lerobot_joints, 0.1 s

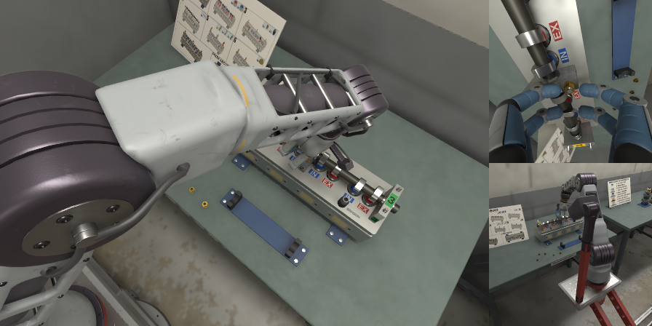R joints 18 39 82 13 61 170, 874 -151 1056, 5 20 -98, -97 25 0, 24, tips 19 -20 130, 18 20 130, -18 19 131, -18 -19 130. Torso joints 470. Base. Camera 558 -249 1639, 32 28 -91, 65 -76 -1
{"j1.pos": 18.2, "j2.pos": 38.6, "j3.pos": 81.6, "j4.pos": 13.3, "j5.pos": 61.2, "j6.pos": 169.6, "grip.pos": 19, "thumb_x.pos": 18.7, "thumb_y.pos": -19.9, "thumb_z.pos": 130.4, "index_x.pos": 18.4, "index_y.pos": 19.9, "index_z.pos": 130.4, "middle_x.pos": -18.4, "middle_y.pos": 19.2, "middle_z.pos": 130.7, "ring_x.pos": -18.4, "ring_y.pos": -19.3, "ring_z.pos": 130.5, "t1.pos": 469.9, "forward.pos": 0.0, "left.pos": 0.0, "turn_left.pos": 0.0}

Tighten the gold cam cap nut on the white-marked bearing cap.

{"j1.pos": 18.2, "j2.pos": 38.7, "j3.pos": 81.4, "j4.pos": 13.2, "j5.pos": 61.5, "j6.pos": 168.7, "grip.pos": 18, "thumb_x.pos": 18.7, "thumb_y.pos": -20.3, "thumb_z.pos": 130.6, "index_x.pos": 18.4, "index_y.pos": 19.6, "index_z.pos": 130.3, "middle_x.pos": -18.4, "middle_y.pos": 19.3, "middle_z.pos": 130.6, "ring_x.pos": -18.4, "ring_y.pos": -19.5, "ring_z.pos": 130.4, "t1.pos": 469.9, "forward.pos": 0.0, "left.pos": 0.0, "turn_left.pos": 0.0}
